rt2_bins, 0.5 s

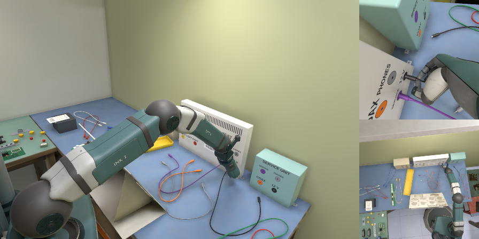R 761 245 59, 37 70 -61, 21 -71 -67, 0, tips 18 36 106, 19 54 108, 7 44 70. Base. Camera 157 -439 720, 39 81 -43, 91 -41 5

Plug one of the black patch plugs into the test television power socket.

0 137 132 130 128 128 128 255 128 128 128 128 127 128 128 128 125 128 128 128
